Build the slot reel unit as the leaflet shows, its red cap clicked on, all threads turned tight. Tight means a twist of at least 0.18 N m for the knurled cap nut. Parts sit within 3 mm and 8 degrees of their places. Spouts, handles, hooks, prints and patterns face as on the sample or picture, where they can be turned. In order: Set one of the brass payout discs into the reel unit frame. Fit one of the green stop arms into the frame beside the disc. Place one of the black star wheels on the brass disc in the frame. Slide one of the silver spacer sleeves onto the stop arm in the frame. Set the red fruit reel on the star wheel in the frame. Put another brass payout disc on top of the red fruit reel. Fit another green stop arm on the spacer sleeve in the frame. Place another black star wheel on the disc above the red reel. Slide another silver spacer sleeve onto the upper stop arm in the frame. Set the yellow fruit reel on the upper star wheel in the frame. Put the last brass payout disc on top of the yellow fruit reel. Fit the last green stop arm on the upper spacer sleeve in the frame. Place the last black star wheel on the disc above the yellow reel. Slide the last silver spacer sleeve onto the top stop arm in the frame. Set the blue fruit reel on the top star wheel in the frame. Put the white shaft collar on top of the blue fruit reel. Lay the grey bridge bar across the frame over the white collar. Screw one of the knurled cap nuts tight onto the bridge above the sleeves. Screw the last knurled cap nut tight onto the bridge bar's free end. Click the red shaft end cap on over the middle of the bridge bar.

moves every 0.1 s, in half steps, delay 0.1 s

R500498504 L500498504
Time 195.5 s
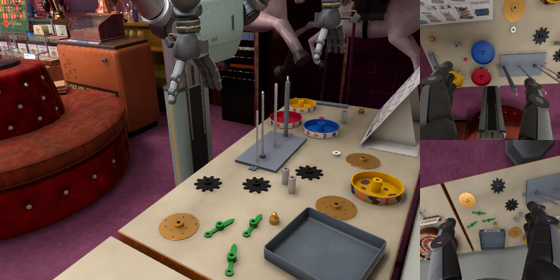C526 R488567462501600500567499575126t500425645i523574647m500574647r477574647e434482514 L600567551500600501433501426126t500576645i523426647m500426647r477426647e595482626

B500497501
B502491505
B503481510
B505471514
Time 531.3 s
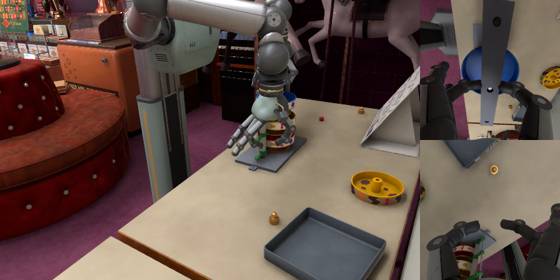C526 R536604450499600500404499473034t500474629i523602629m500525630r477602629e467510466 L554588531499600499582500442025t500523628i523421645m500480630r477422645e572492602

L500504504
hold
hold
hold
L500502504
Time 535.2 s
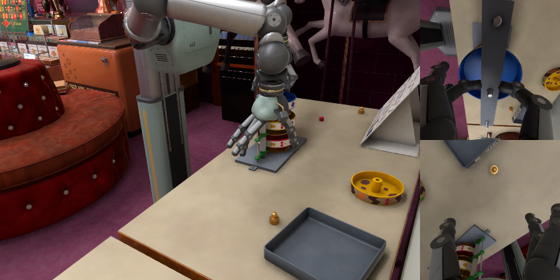C526 R536604450499600500404499473126t500424645i523602629m500574647r477602629e467510466 L554591531499600498582500442025t500523628i523421645m500480630r477422645e573495601

R500520476t500510500m500490500 L502502504m500500501
R499526468t500510499m500490499 Lt500501500m500499500
R497528464t500509499m500490499
R499528462498500498500t500508500m500490500 Lt500501500m500499500
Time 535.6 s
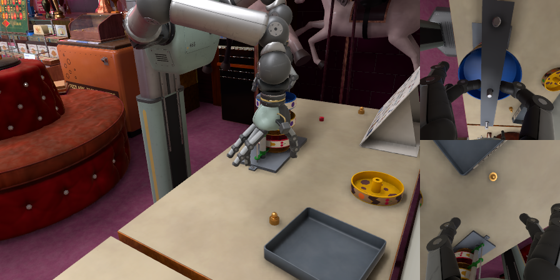C526 R536609444499600500404499473108t500436645i523602629m500562647r477602629e469513466 L554592531499600499582500442028t500525628i523421645m500478631r477422645e573495601

R499530464t500507500m500489500 L498492504t500505501i500498499m500495500r500498499
R497530464t500506500m500489500 L498478504t500509501i500488493m500491500r500488494
R499530462t500507500m500488500e522540500 L498458504i500486492r500483491
R499528464t500507499m500488500e524544500 L498442504t500504500i500486492m500496500r500486492
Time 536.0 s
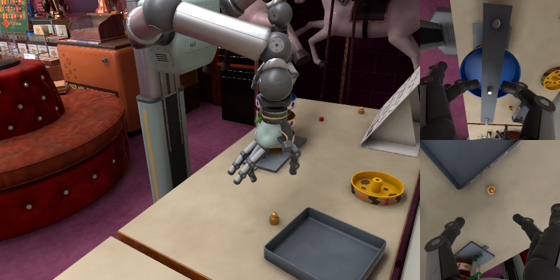C526 R537616434500600500404500473088t500443645i523602629m500549646r477602629e472517465 L554589531499600499582500442039t500530629i523415641m500473631r477416642e573494602

R497530466t500508499m500488500 L500438504t500501500i500489492r500488491
R499534468t500508500m500488500 L502442504t500499500i500490492r500492494
R500536476t500509500m500488500e522542502 L511462515r500493494
R499538486t500509500m500495500e518544501 L524482528i500495496r500495496
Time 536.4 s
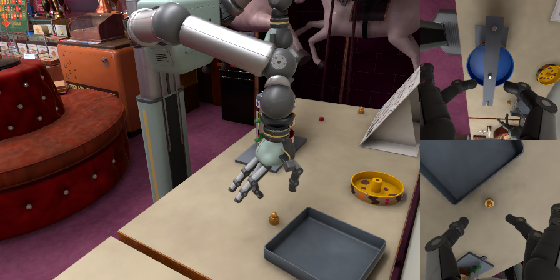C526 R537624427500600500404500473066t500451645i523602629m500535647r477602629e477525466 L554576531499600498582500442044t500532629i523401632m500470631r477401632e570488605

R498536496t500509500m500495500 L541502543
R500524502t500509500 L554512555e526504546
R500512504t500510500 L565520564e532506553
Rt500501500m500498500 L571528568500496500500e533516557
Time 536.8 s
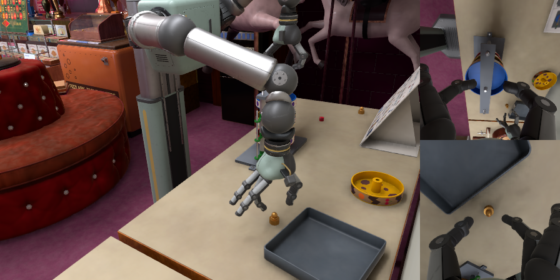C526 R537631425500600500404500473051t500461645i523602629m500529647r477602629e479532466 L564577541499600498582500442043t500531629i523398629m500470631r477397629e574487614

R498500504t500508499i500498502m500486497r500498502 L575534566500492500500
Rt500501500i500501500m500501500r500501500 L577538559502488498500
Rt500505500m500503500 L578544553502484498500
R498498502t500504500 L580550549502478498500
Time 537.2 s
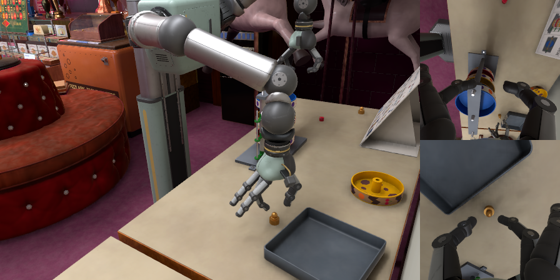C526 R537631425500600500404500473040t500466645i523602629m500524646r477603629e479533466 L581585554499600499586500448043t500531629i523398629m500470631r477397629e581492627

L581550545500476498500
L577552542500476498500e520532520
L569548540502476498500e517528513
L558538531502480498500e513526507
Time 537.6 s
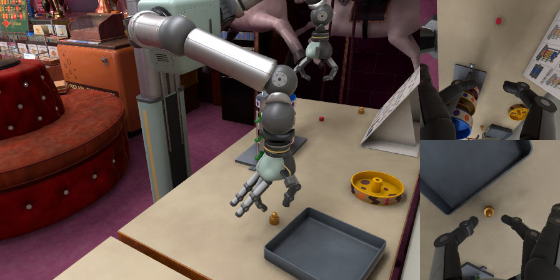C526 R537631425500600500404500473042t500469645i523603629m500529646r477601630e479532466 L598597564500600500593500464043t500531629i523398629m500470631r477397629e587499634

L542530524500486500500e510522503
L529520516500490500500
L515510511500494498500
L505502506
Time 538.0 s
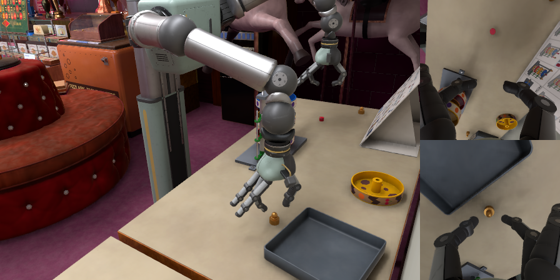C526 R537631425500600500404500473042t500469645i523603629m500529646r477601630e479532466 L607603568499600500597501474043t500531629i523398629m500470631r477397629e589503636

hold
hold
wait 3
L496500500
hold
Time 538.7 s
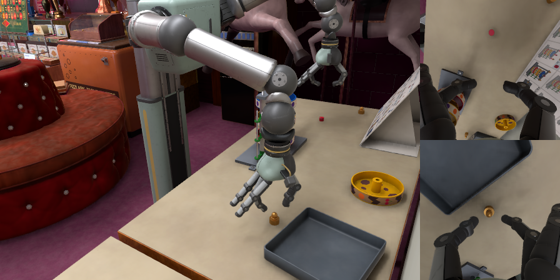C526 R537631425500600500404500473042t500469645i523603629m500529646r477601630e479532466 L608603568500600500597500474043t500531629i523398629m500470631r477397629e589504636

hold
L500498502
hold
R498500504
R500512506500500498500
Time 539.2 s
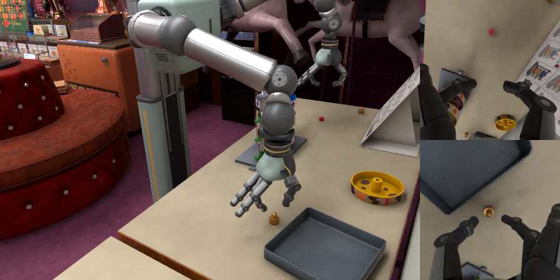C526 R537631425500600500404500473042t500469645i523603629m500529646r477601630e479532466 L607603568500600500597500474043t500531629i523398629m500470631r477397629e589504636

R499528510
R499538508e512542503
R500538504
R498530502
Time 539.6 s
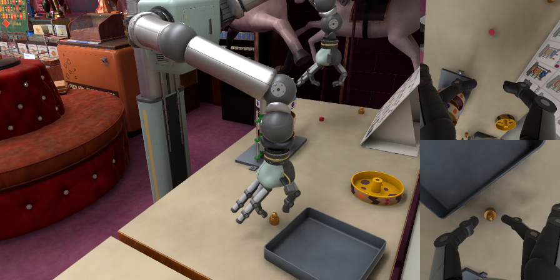C526 R537638426501600500404501474042t500469645i523603629m500529646r477601630e479537466 L607603568500600500597500474043t500531629i523398629m500470631r477397629e589504636

R498516504
R498506504
hold
hold
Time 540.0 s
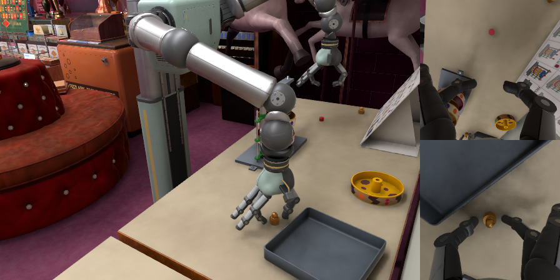C526 R537642426501600500404501474042t500469645i523603629m500529646r477601630e480540466 L607603568500600500597500474043t500531629i523398629m500470631r477397629e589504636

hold
R500500504
R500504504498500502500
R500506504
R498506502
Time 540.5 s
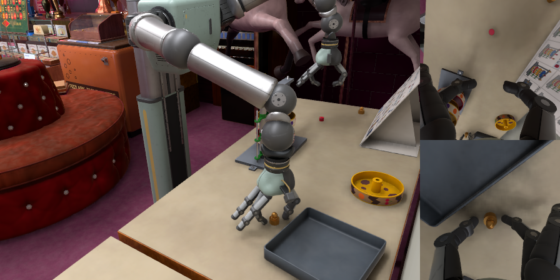C526 R538643426500600500404500473042t500469645i523603629m500529646r477601630e481541467 L607603568500600500597500474043t500531629i523398629m500470631r477397629e589504636

R496506502
R496496502
R496496502
R498498502
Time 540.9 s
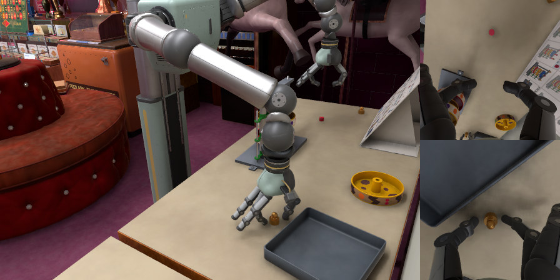C526 R538643426500600500404500473041t500470645i523603629m500529646r477601630e481541467 L607603568500600500597500474043t500531629i523398629m500470631r477397629e589504636

hold
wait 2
R496498502t500503500m500497500
R494496501t500504500m500496500
Rt500504500
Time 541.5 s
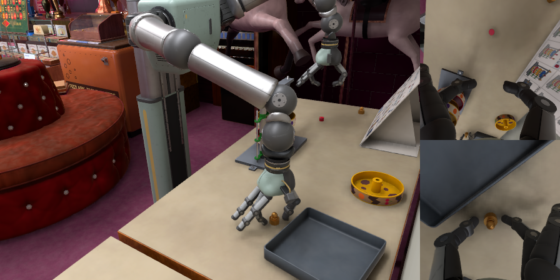C526 R538643426500600499404500474041t500470645i523603629m500528646r477601630e481541467 L607603568500600500597500474043t500531629i523398629m500470631r477397629e589504636

Rt500504500m500496500
Rt500504500m500496500
Rt500504500m500496500
Rt500504500m500496500
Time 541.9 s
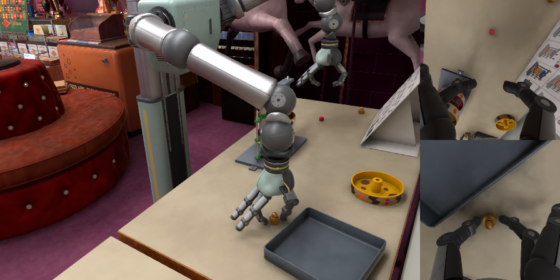C526 R537643426500600499404500474031t500475645i523603629m500524646r477601630e481541467 L607603568500600500597500474043t500531629i523398629m500470631r477397629e589504636

R498498502t500504500m500496500
Rt500504500m500496500
Rt500504500m500496500
Rt500502500m500496500
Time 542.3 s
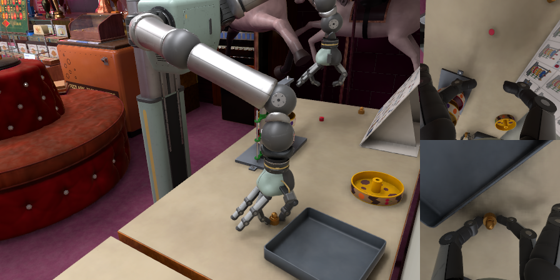C526 R537643426500600499404500474023t500479645i523603629m500519646r477601630e481541467 L607603568500600500597500474043t500531629i523398629m500470631r477397629e589504636

Rm500498500r500501499
Rt500507498i500497503m500489496r500499501
Rt500514495i500494505m500480491r500496503
Rt500517493i500494505m500476489r500493505
Ri500494505r500493505
Rt500516493i500494505m500476489r500494505
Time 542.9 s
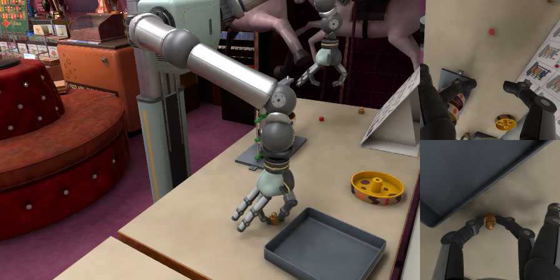C526 R537643426500600499404500474018t500481645i523598633m500517646r477597634e481541467 L607603568500600500597500474043t500531629i523398629m500470631r477397629e589504636

Ri500494505r500493504
Rt500516494i500493505r500493504
Rr500494504
Rr500493504
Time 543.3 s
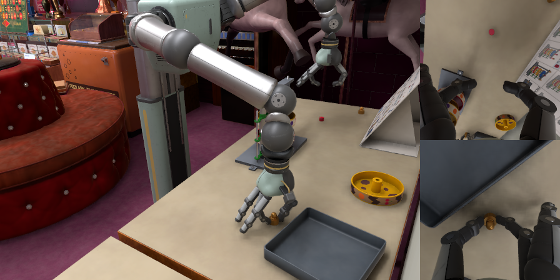C526 R537643426500600499404500474017t500482644i523592638m500517646r477588640e481541467 L607603568500600500597500474043t500531629i523398629m500470631r477397629e589504636

R498488504i500498501r500493504
R498476504i500497501r500496502
R500460506500496500500i500497502r500496502
R499446512500494500500i500496502
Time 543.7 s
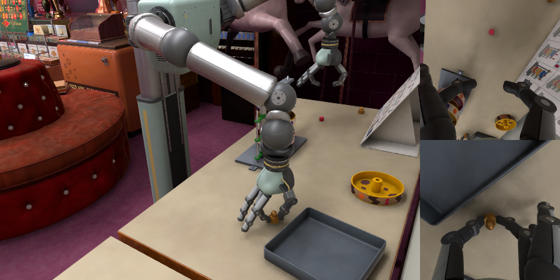C526 R537641426500600499404500474017t500482644i523587641m500517646r477582643e480540466 L607603568500600500597500474043t500531629i523398629m500470631r477397629e589504636

R496436530500484500500i500495503r500497501
R494436554502468500500i500498501
R494434572502456500500i500498501r500498501
R493434580502450500500
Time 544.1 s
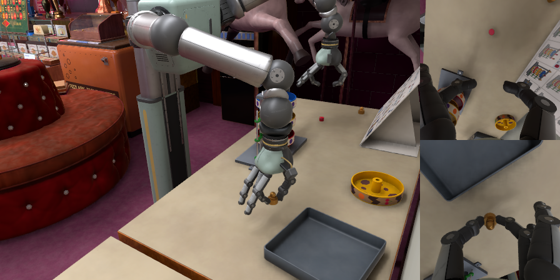C526 R537628432500600499408500460017t500482644i523583643m500517646r477579645e473530464 L607603568500600501597500474043t500531629i523398629m500470631r477397629e589504636

R495434584502448500500
R495434586502448500500i500498501
R495432586502446500500
R495430586502446500500e491452509
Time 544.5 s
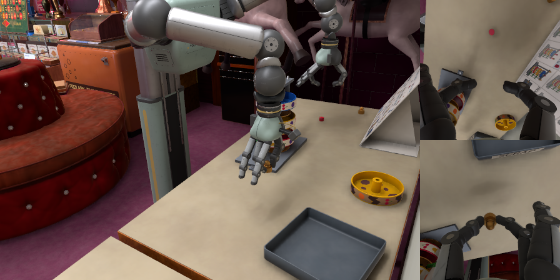C526 R535614449501600500430500428017t500482644i523582644m500517646r477578645e465520463 L607603568500600500597500474043t500531629i523398629m500470631r477397629e589504636

R495432584502448500500e497442516
R495432586502448502500e502440520
R495432586500448502500e504438524
R495432586502448500500e504440526
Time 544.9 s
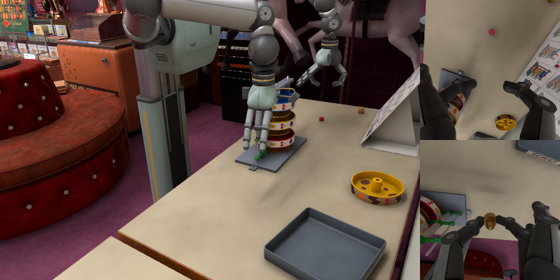C526 R534600468500600500464500407017t500482644i523581644m500517646r477578646e462508465 L607603568500600501597500474043t500531629i523398629m500470631r477397629e589504636

R495432584502448500500e500448524
R495434582502448500500e506452527
R497434584502448500500e505438537
R495434582502450500500e505440541
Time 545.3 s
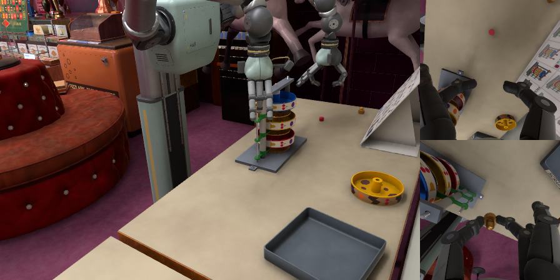C526 R532585486500600499504499400017t500482644i523581644m500517646r477578646e461495471 L607603568500600500597500474043t500531629i523398629m500470631r477397629e589504636

R494444572502456500500e505458531
R497454560502464500500
R504476545502474500500
R511504531500484500500
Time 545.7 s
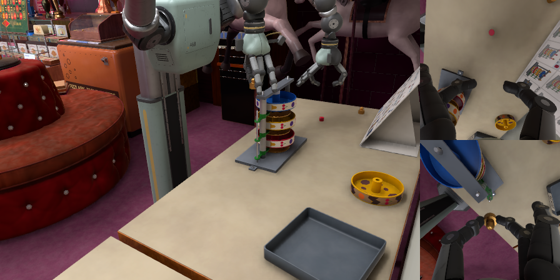C526 R531573502500600500537500407017t500482644i523581644m500517646r477578646e461485478 L607603568500600500597500474043t500531629i523398629m500470631r477397629e589504636

R512518521500492500500
R511520511
R506514504
hold
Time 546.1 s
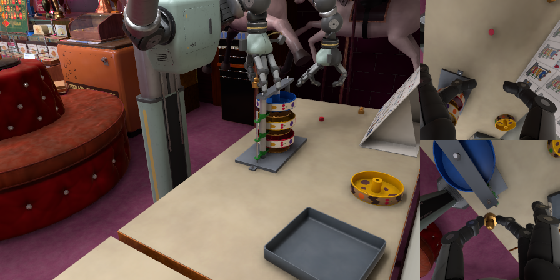C526 R534576506500600500544500410017t500482644i523581644m500517646r477578646e466485479 L608603568500600500597500474043t500531629i523398629m500470631r477397629e589504636

R498500502
R498498502
hold
hold
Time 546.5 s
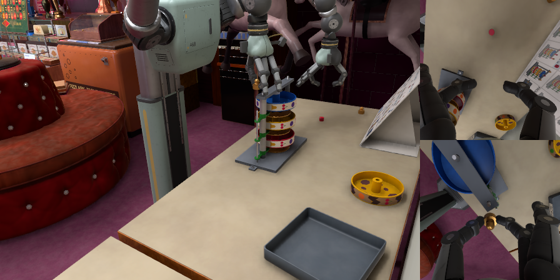C526 R534577507500600500544500410017t500482644i523581644m500517646r477578646e467485479 L607603568500600500597500474043t500531629i523398629m500470631r477397629e589504636

R509502507
R521506514
R523508516
R517510511
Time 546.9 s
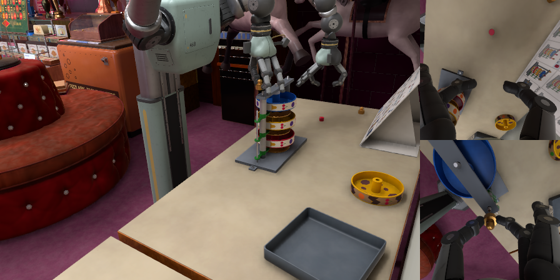C526 R537578508500600500544500410017t500482644i523581644m500517646r477578646e469486480 L607603568500600500597500474043t500531629i523398629m500470631r477397629e589504636

R507508507
hold
hold
hold
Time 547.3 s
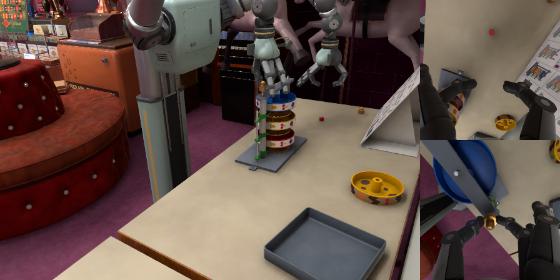C526 R539580510500600500544500410017t500482644i523581644m500517646r477578646e473486481 L608603568500600500597500474043t500531629i523398629m500470631r477397629e589504636

hold
R498500500500498500500
R498504500
R498508502
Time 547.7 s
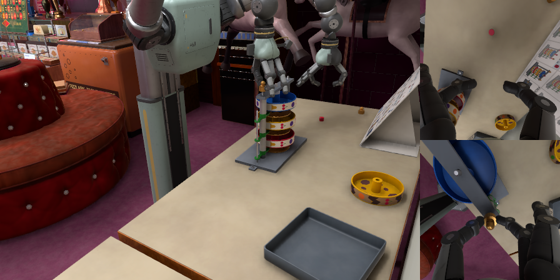C526 R539580509500600500545500411017t500482644i523581644m500517646r477578646e472486481 L608603568500600500597500474043t500531629i523398629m500470631r477397629e589504636

R498510502
R498510502
R496508500
R496508500
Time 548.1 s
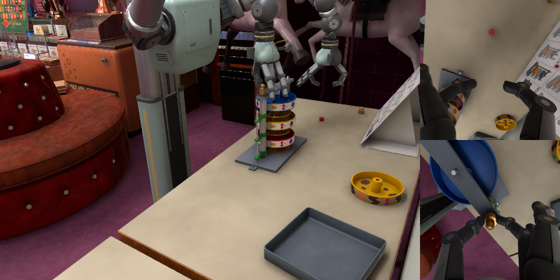C526 R539582509500600500545500411017t500482644i523581644m500517646r477578646e473488480 L608603568500600500597500474043t500531629i523398629m500470631r477397629e589504636

R498498502
hold
hold
hold
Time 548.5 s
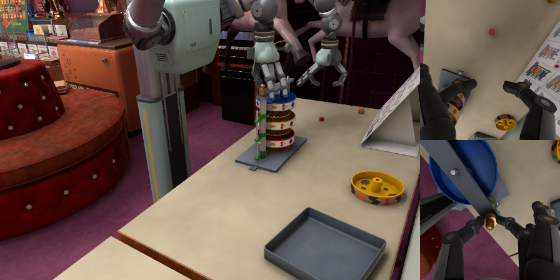C526 R539582509500600500545500411017t500481644i523581644m500517646r477578646e473488480 L608603568500600500597500474043t500531629i523398629m500470631r477397629e589504636

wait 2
R498498500500512500500t500518493i500499500m500474488
R496500500500546500500m500473488
R496500500500574500500t500518492i500499500
R496500500500586500500i500498501
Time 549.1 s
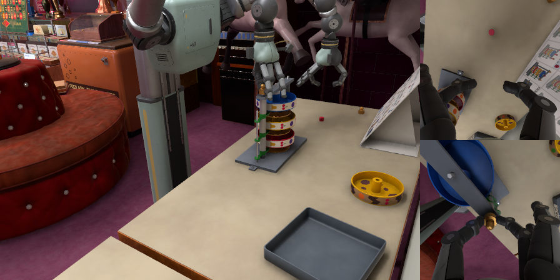C526 R539582509500600500531500405017t500482644i523580644m500517646r477578646e473489479 L608603568500600500597500474043t500531629i523398629m500470631r477397629e589504636

R496502502500588500500
R494502501500588500500
R494500501500588502500
R494500503500588502500
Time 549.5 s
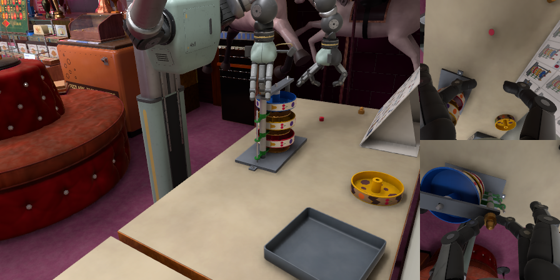C526 R539582509501600500466500406017t500482644i523578645m500517646r477578646e473492477 L608603568500600500597500474043t500531629i523398629m500470631r477397629e589504636

R494502503500586500500
R492500503500586500500
R492500505500586500500
R494500505500586500500
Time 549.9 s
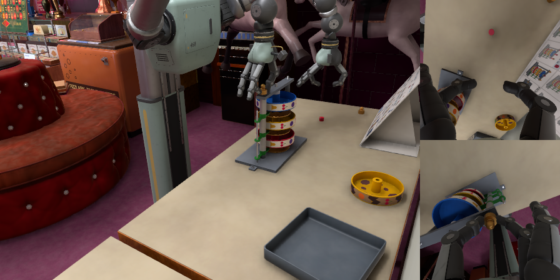C526 R539582509500600500415500448017t500482644i523578645m500517646r477578646e474495475 L608603568500600500597500474043t500531629i523398629m500470631r477397629e589504636

R493500507502588502500
R493500507502590502500
R495500510500588500500
R495500510498588500500
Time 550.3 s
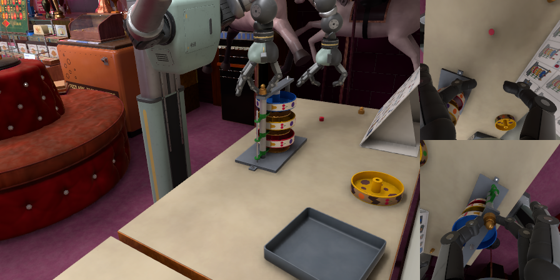C526 R538582509500600500401500512017t500481644i523578645m500516646r477578646e475499474 L608603568500600500597500474043t500531629i523398629m500470631r477397629e589504636

R497500510500588500500
R497500510500586500500
R499500508500586500500
R499500508500586500500
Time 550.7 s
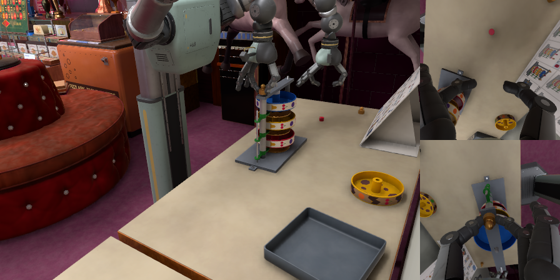C526 R538582509501600500430501571017t500480644i523578645m500515646r477578646e475501473 L607603568500600500597500474043t500531629i523398629m500470631r477397629e589504636

R499500508500588500500
R501500508502586500500
R501500508500586500500
R501500506500586500500
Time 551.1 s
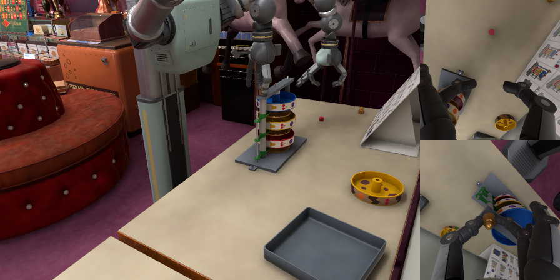C526 R538582509500600500489500599017t500480644i523578645m500515646r477578646e476503472 L607603568500600500597500474043t500531629i523398629m500470631r477397629e589504636

R501500506500588500500
R501500506500588500500
R502500504500586500500
R502500504500586500500
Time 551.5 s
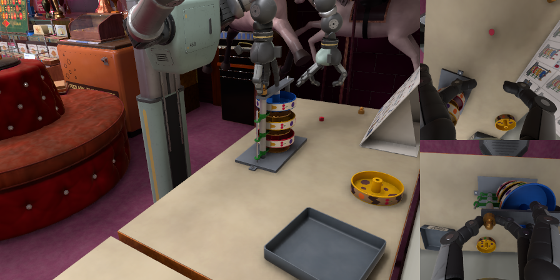C526 R538582510500600500554500584017t500480644i523578645m500515646r477578646e476503472 L607603568500600500597500474043t500531629i523398629m500470631r477397629e589504636

R502500504500588500500
R502500502500588500500
R500500502500588500500
R500500502500590500500
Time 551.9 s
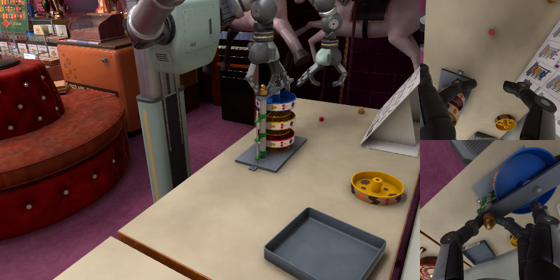C526 R539582510500600500594500534017t500480644i523578645m500515646r477578646e477503472 L607603568500600500597500474043t500531629i523398629m500470631r477397629e589504636

R500500502500588500500
R498500502498586500500
R498498502498588500500
R498498500500570500500
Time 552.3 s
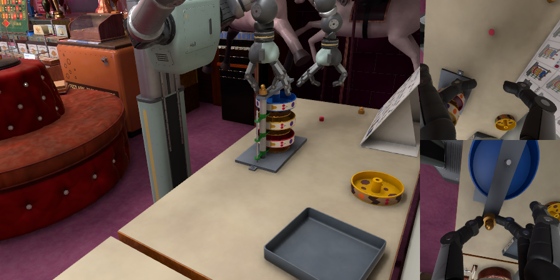C526 R539582510500600500595500468017t500481644i523578645m500515646r477578646e477503472 L608603568500600500597500474043t500531629i523398629m500470631r477397629e589504636

R498500502500536500500
hold
hold
R498498502t500517493m500477489
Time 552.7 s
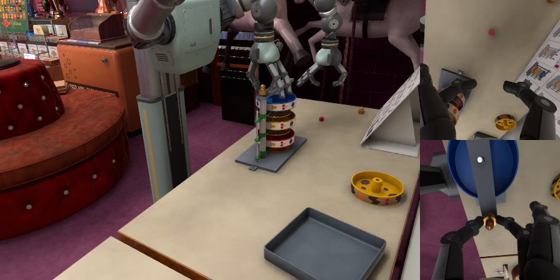C526 R539582509501600500579499439017t500481644i523578645m500516646r477578646e477503472 L607603568500600500597500474043t500531629i523398629m500470631r477397629e589504636

R496496502t500508497m500489496e502492504
Rt500499500m500500501e502492504
R498498502502500500500m500501500
R496498502506500499500t500499500e492500497
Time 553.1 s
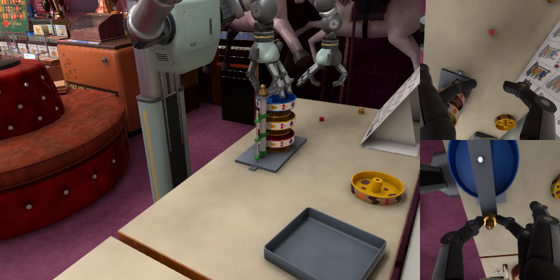C526 R539582510500600500579499439019t500480644i523578645m500517646r477578646e476502473 L608603568500600500597500474043t500531629i523398629m500470631r477397629e589504636

R496498500508492497500t500499500m500500499e482492497
R496498500506454495500t500498500m500500499e479460512
R498498502500414494500t500494500i500505498m500505500r500505498e486440527
R498496504499394494500t500493500i500514492m500508500r500514492e494454526
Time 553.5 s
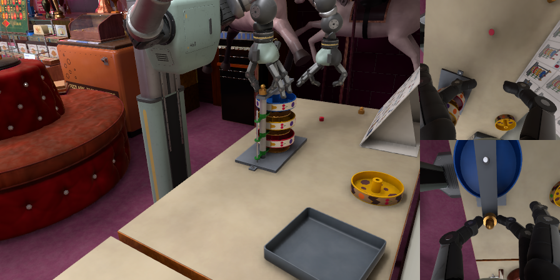C526 R539582509502600504587501451023t500479645i523578645m500519646r477578646e473498473 L608603568500600500597500474043t500531629i523398629m500470631r477397629e589504636

R498496504498392496500t500495500i500517489m500508500r500517489
R500498502498390496500i500516489m500504500r500516489
R498500502499392494500i500512491r500512491e501484510
R496500502499390494500i500508494
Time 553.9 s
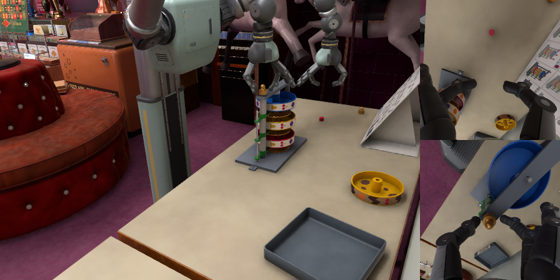C526 R539582510501600504595497530036t500473645i523593636m500527646r477593636e471491477 L608603568500600500597500474043t500531629i523398629m500470631r477397629e589504636

R496498502499390494500i500505496r500505496
R498498502498388496500r500504497
R498498502498390496500
R498498500499392494500i500501499
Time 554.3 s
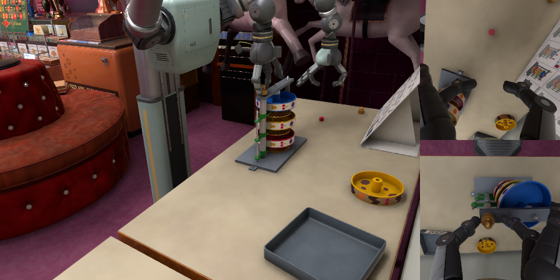C526 R539582510502600504541495591036t500473645i523602630m500527646r477602630e471488478 L607603568500600500597500474043t500531629i523398629m500470631r477397629e589504636

R496498500499390494500
R496498500497392494500e501484514
R496498502497390494500
R496498502498390496500
